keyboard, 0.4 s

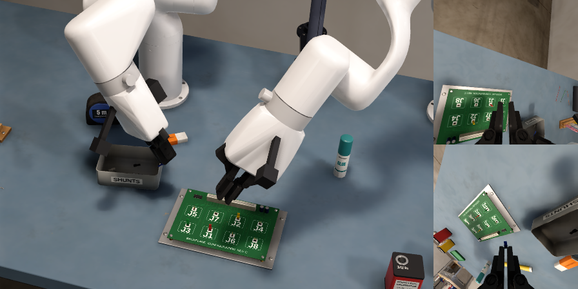R -61 876 977, 47 87 -13, -55 41 73, 4. L 59 839 848, -52 82 -25, -85 -51 8, 8. Camera 996, 3 66 75, 100 -4 0

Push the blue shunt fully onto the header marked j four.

R> d14 s37 k25 q39 l4 x4
